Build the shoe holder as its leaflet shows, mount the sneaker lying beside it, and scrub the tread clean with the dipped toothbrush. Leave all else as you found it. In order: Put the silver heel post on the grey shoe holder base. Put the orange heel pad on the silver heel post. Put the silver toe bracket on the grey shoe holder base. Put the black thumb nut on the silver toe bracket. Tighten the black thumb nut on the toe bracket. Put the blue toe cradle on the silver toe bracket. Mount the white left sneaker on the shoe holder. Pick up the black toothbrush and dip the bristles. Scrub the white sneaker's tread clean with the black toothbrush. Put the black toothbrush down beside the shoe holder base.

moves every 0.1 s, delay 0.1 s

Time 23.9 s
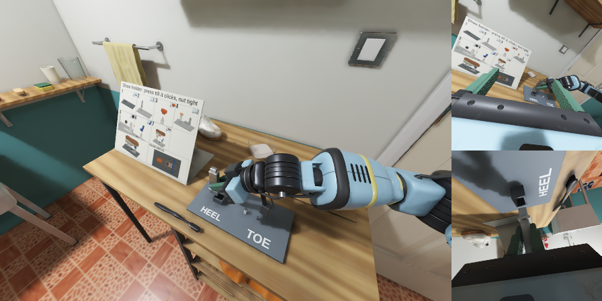C540 R488599327432563538452500412015e601566291 L408545294558507581580475445110e375605206

R508504497
R505506498
hold
hold
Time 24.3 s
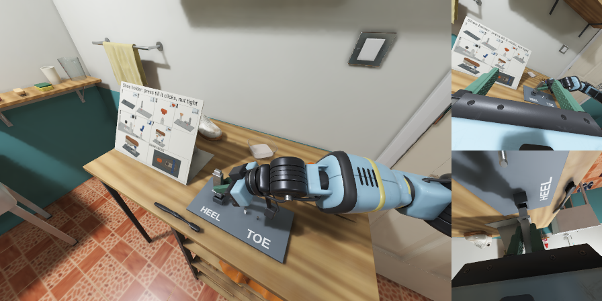C540 R490600325432563538452500412015e604567289 L408545294558507581580475445110e375605206

hold
R500501500
R500503500
R500505500
R500505499499499501500
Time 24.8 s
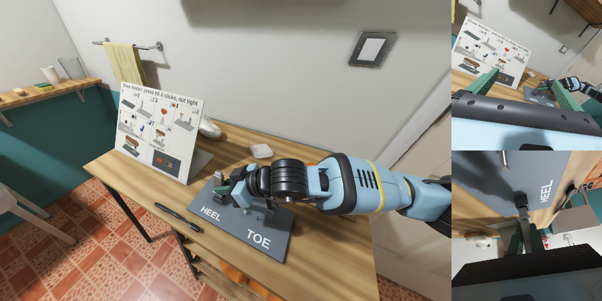C540 R491601325432563538452500412015e604567289 L408545294558507581580475445110e375605206

R500506500
R500500501500500500500
R499495501
hold
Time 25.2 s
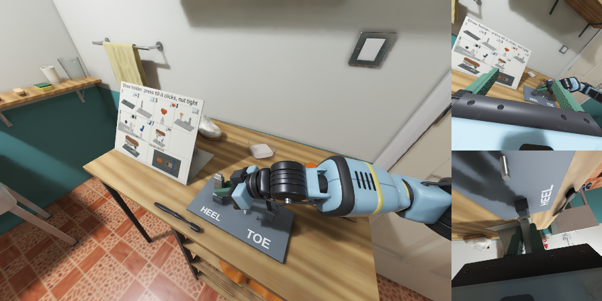C540 R491603325431563537453499412015e604568288 L408545294558507581580475445110e375605206

hold
hold
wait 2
R500502500
R500505500
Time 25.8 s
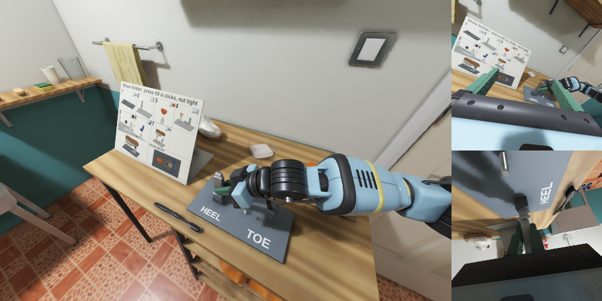C540 R491602325432563537452500412015e604567289 L408545294558507581580475445110e375605206

R500507500
R499507501
R499507501
R500507501
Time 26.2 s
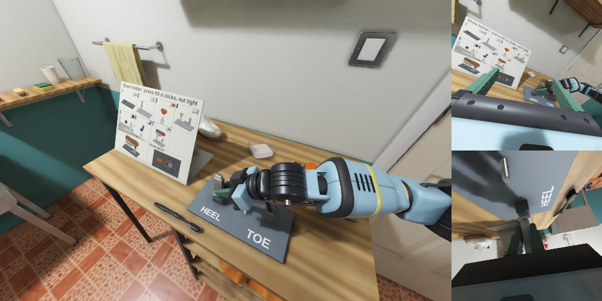C540 R491604325431563537452500412015e604569288 L408545294558507581580475445110e375605206

R500508501
R500507501
R500509501
R499512501
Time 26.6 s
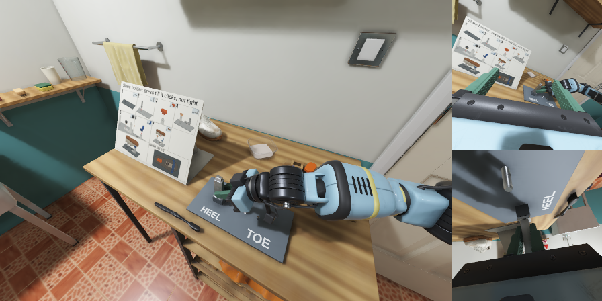C540 R491606325431562537453500412015e604570288 L408545294558507581580475445110e375606206

R499513501
R500514501
R501515501
hold
